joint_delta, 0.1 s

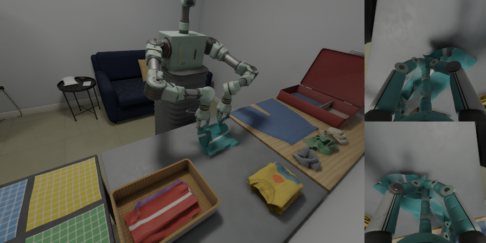R joints 76 29 -98 107 -135 96 114, 442 -105 885, 0 0 -100, -47 88 0, 0, tips 0 -11 146, 3 3 147, -6 4 146. L joints 72 23 -91 103 -140 104 106, 449 64 887, -1 0 -100, 52 85 -1, 0, tips 0 9 145, 5 -3 146, -9 -3 146. Torso joints 438. Base. Camera 963 -643 1492, -63 48 -61, 55 83 8

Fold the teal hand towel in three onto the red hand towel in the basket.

R521502508500518514487541t500529480i466479463m534480467 L522500506498518513485538t500473481i468519467m536519468 B500500500
